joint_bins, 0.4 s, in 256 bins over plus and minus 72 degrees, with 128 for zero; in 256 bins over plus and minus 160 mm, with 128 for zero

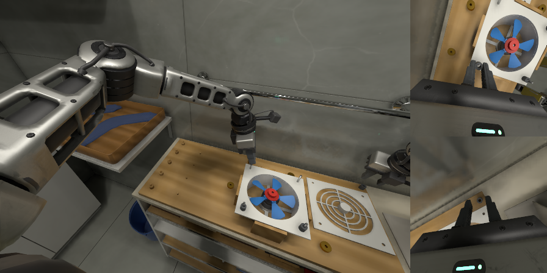R joints 89 45 -114 63 -95 49 -138, 612 -388 880, 37 -11 -92, -30 -95 -1, 30. L joints 100 17 -117 79 -65 51 148, 509 8 937, 4 -34 -94, -99 -12 0, 14. Torso joints 438. Base. Camera 120 30 1322, 73 27 -63, 35 -94 0

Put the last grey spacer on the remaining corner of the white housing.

123 123 129 119 133 129 122 70 128 128 128 128 128 128 128 28 128 128 128 128
